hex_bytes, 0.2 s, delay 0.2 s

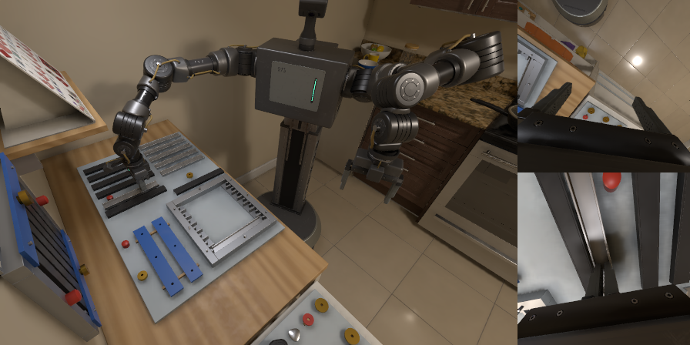R -426 734 717, 0 100 0, -65 0 76, 4. L 319 502 501, 0 100 0, 91 0 -41, 110. Base. Camera 1621, 3 66 75, 100 -4 0

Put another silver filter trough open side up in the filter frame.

72268B72F8287F9800EB0800800800800800800000800800800
